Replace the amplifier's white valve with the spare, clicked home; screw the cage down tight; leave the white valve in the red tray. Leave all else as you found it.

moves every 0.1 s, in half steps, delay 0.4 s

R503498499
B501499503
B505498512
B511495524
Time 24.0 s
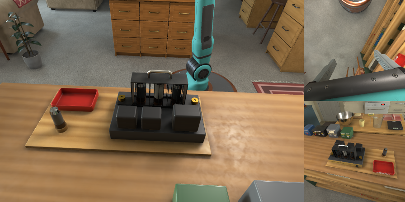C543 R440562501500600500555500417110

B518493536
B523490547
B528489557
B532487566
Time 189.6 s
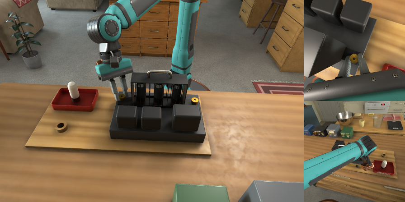C543 R474616383521592467416500446030

R503498501499342498500
R502498502500344498500
R502496502500350498500
R501496503500370500500
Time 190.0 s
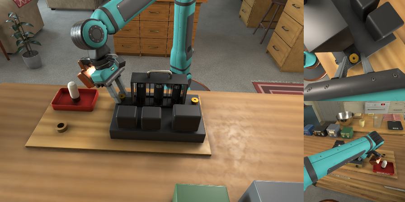C543 R474616383535592484460500408035

R501496503500398500500
R503496503500456500500
R503498503500518500465
R501498502500576500500
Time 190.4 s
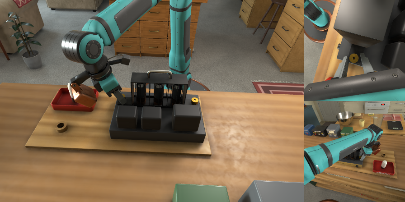C543 R474616383533592520553500415035

R501498502500614500500
R503498500500638500500
R502498501500650500500
R502498501501654498500
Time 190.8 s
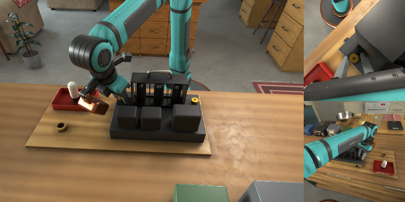C543 R474616384523592531580500441027

R502498501502656499500
R502498500502652498500
R502498500502646498500
R501498502501628497500
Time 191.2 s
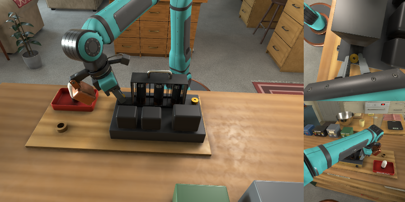C543 R474616384538592509526499403024

R501498502501606497500
R501498501501570499500
hold
hold
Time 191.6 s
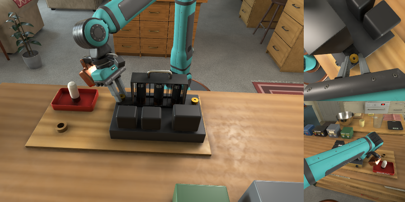C543 R474616383534592481454499411024

hold
hold
hold
R502498501501474498511
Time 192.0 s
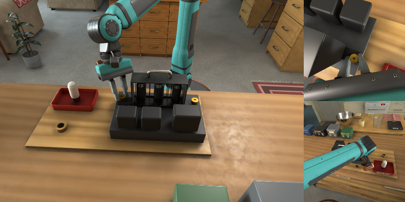C543 R474616383519592466413499450024

R503498502501446498500
R503498502501408498500
R503498502500382500500
R501496501499362499500
R501498502499352498500
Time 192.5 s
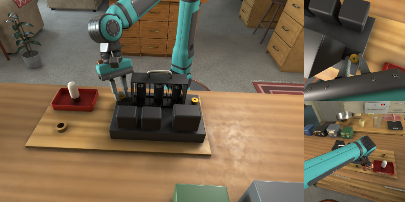C543 R474616383519592466413500450024

R501498502499346498500
R502498501499346498500
R502496504500348500500
R502496502500356500500
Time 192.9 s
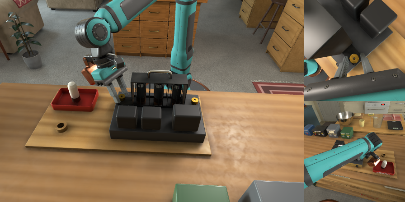C543 R474616383534592482454500411035

R501496503500372500500
R502498501501400498500
R503498503501458499500
R502498503500520500465
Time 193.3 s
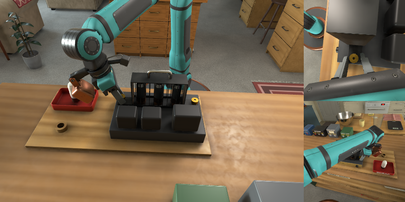C543 R474616383536592514536500407035

R501496502500580500500
R503496500500618500500
R501496501500642500500
R502496501500654500500
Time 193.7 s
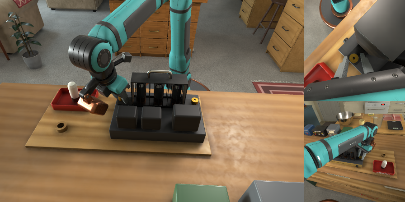C543 R474616383522592532583500444035

R502496501500660500500
R502496500500660500500
R502496500502656500500
R502496502502650500500
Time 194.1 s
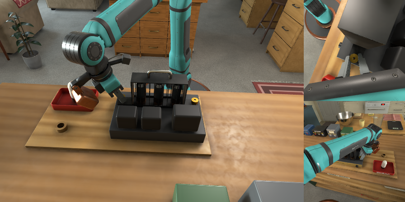C543 R474616384535592517544500410022

R503496501501632497500
R501496502500604497500
R501496501500544497500
R503496502501482498513
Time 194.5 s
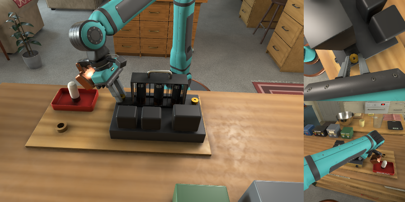C543 R474616383535592484459499409022

R503496502501422498500
R502498501500384500500
R502498501498360499500
R503498503499348498500
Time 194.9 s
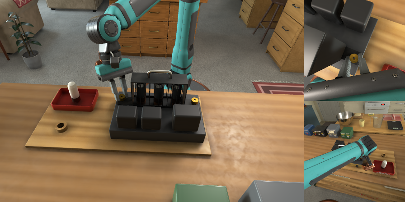C543 R474616383520592467414500449022

R504498502499342498500
R503498503499342498500
R502498502502344498500
R502498502502350500500
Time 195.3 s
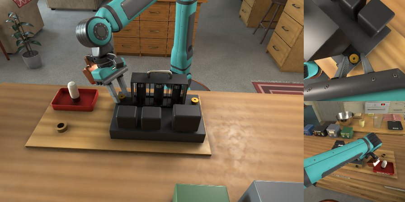C543 R474616383533592481450500413035

R501496503500368500500
R501496503500398500500
R503496503501456499500
R501496502500518500465
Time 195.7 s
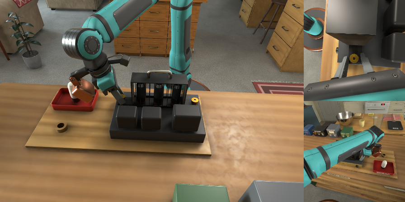C543 R474616383537592509524499403035

R501498502500576500500
R501498502500614500500
R503498500500638500500
R502498501500650500500
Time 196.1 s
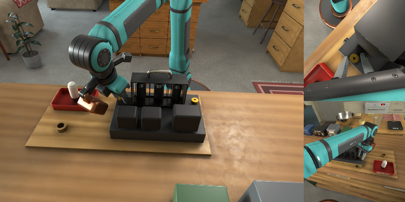C543 R474616384522592532582500443035

R502498501500654500500
R502498501500656500500
R502498500500652500500
R502496502500646498500
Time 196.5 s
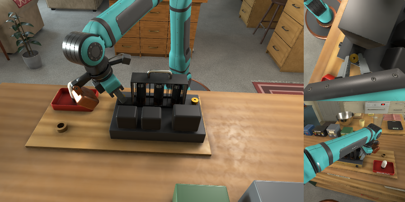C543 R474616384533592521554500416024

R503496501499628498500
R503496501499606498500
R503496503499568499500
R503496502498536499500
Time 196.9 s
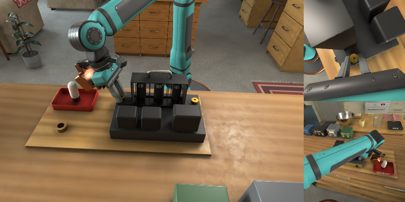C543 R474616383536592485463500407024

hold
hold
hold
hold
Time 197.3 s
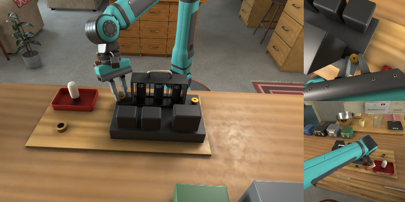C543 R474616383520592467416500446024

R502496501501474498511
R502498501500446500500
R502498501500408500500
R503500500500382500500
R503498500500362500500
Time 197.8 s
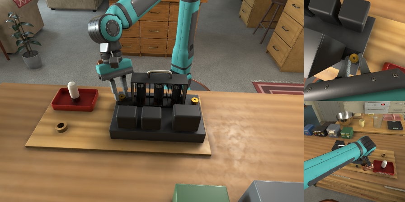C543 R474616383519592466413500451024

R501498502500352497500
R502498504501348497500
R501498504499346498500
R502496502500348500500
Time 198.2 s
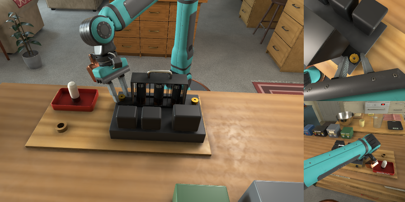C543 R474616383530592476438500421035

R504496503500354500500
R503496503500372500500
R501498503501402498500
R501498501501460499500
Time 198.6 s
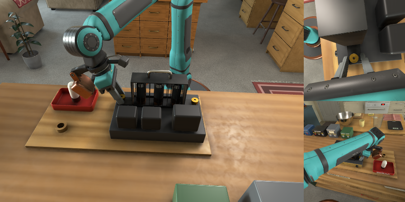C543 R474616383538592506516500401035

R501498502500520500465
R501498502500580500500
R501496502500618500500
R503496500500642500500
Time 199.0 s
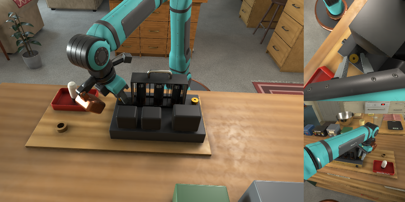C543 R474616384524592530578500438035

R502496501500654500500
R502496501500658500500
R502496500500658500500
R502496500500656500500
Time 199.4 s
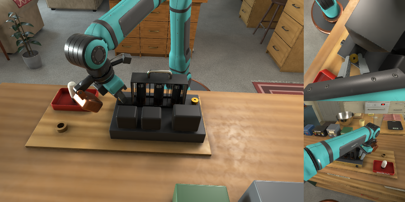C543 R474616384531592523560500420022

R502496502500650500500
R503496501500632500500
R503496500500604500500
R501496501500544500500
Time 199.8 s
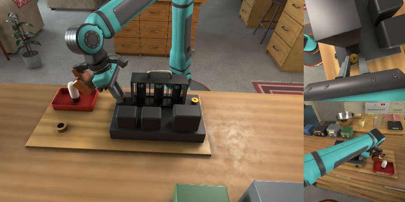C543 R474616383539592496490500400022

R503496502500482500513
R503496502500422500500
R502498501500382500500
R502498501498358499500
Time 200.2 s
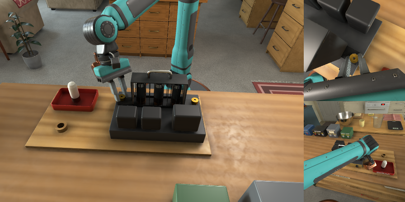C543 R474616383522592468418500443022

R501498502500348497500
R502498503501342497500
R503496503500342500500
R502498504500344500500
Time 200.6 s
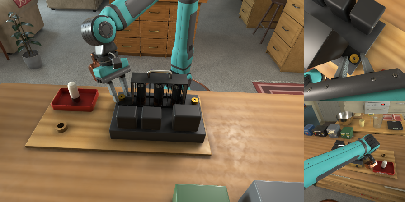C543 R474616383529592475434500425035

R504496503500350500500
R501496503501370498500
R502496501501398498500
R501498501501456499500
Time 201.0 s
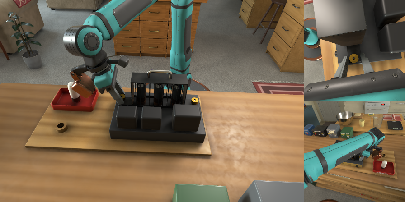C543 R474616383538592505514500401035

R501498502500518500465
R501498502500576500500
R501498502500614500500
R503498500500638500500
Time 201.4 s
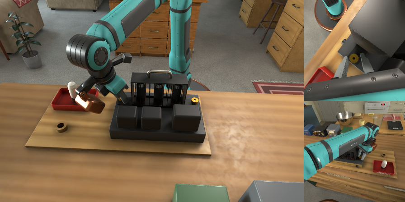C543 R474616384525592530578500437035

R502498501500650500500
R502498501500654500500
R502496501500656500500
R502496500500652500500
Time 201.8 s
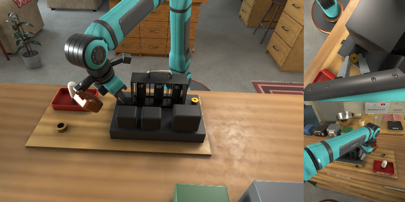C543 R474616383531592524561500421024

R502496502500646500500
R503496501499628498500
R503496501499606498500
R503496500500568497500
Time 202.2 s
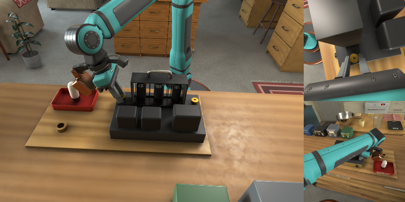C543 R474616383538592493483500401024

R503496500500536497500
hold
R502496501
hold
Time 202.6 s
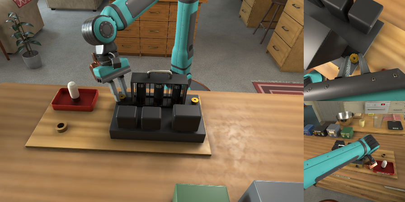C543 R474616383523592469421499438024

hold
R503496502500476500511
R503496502500446500500
R502498501500408500500
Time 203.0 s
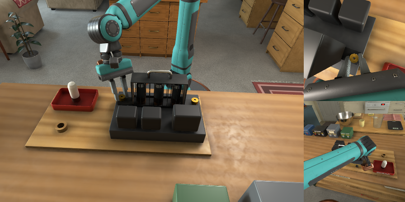C543 R474616383519592466413500451024

R502500501498382499500
R501498501499362499500
R502498503499352498500
R504498503500348500500
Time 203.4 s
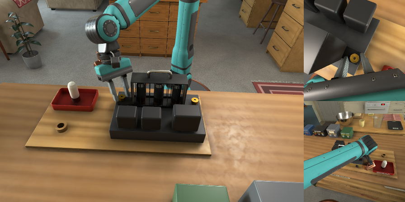C543 R474616383524592470421500438035

R502498501502346499500
R502498502502348500500
R502496502500354498500
R501496503501372498500
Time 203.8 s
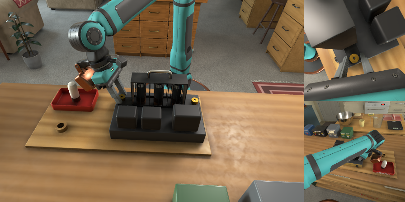C543 R474616383538592493484499401035

R501496503501402498500
R501498501500460500500
R501498502500520500465
R501498502500580500500
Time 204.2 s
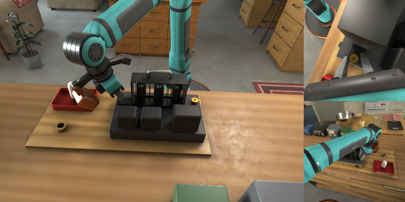C543 R474616383530592524562500422035

R501498502500618500500
R503498500500642500500
R502498501500652500500
R502496501500658500500
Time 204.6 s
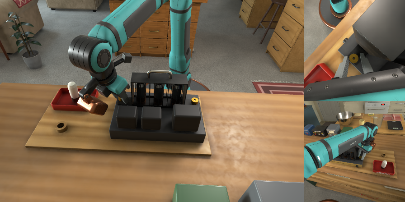C543 R474616384525592530577500436024

R502496500500660500500
R502496502500656500500
R502496502500650500500
R503496501500632500500
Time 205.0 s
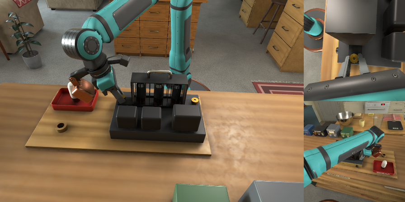C543 R474616383539592505513500401022

R502496503502604499500
R503496503501544499500
R503496502501482498513
R503498502501422498500
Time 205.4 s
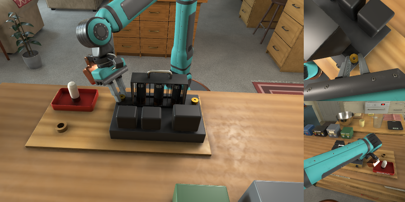C543 R474616383531592477441500419022

R502498501500382500500
R502498501498358499500
R501498502499348498500
R502498503499342498500
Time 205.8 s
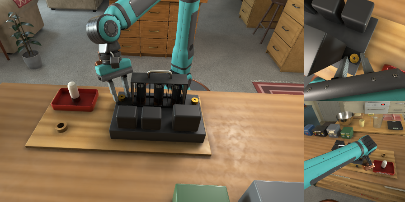C543 R474616383522592468419500442035

R503498503499342498500
R502498504500344500500
R502496502500350500500
R501496503500370500500
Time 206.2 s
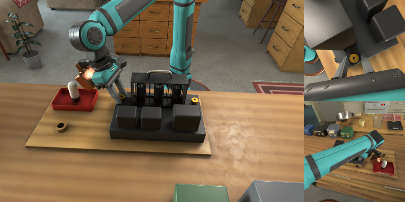C543 R474616383538592492481500402035

R502496501501398498500
R501498501501456499500
R501498502500518500465
R501498502500576500500
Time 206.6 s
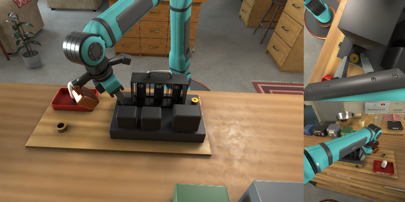C543 R474616384530592523561500421035

R501496502500614500500
R504496502500638500500
R503496502500650500500
R504496502500654500500
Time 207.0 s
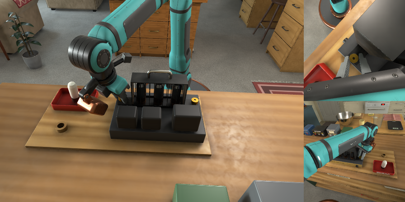C543 R474616383525592530577500437024

R502496501501654498500
R502496500502652498500
R502496502502646498500
R503496501501630497500
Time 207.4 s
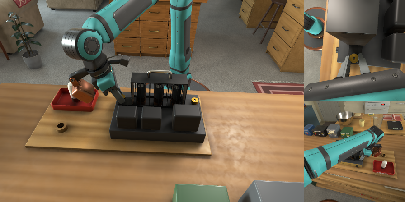C543 R474616383538592505515499401024

R503496501501606497500
R504496502500570497500
hold
hold
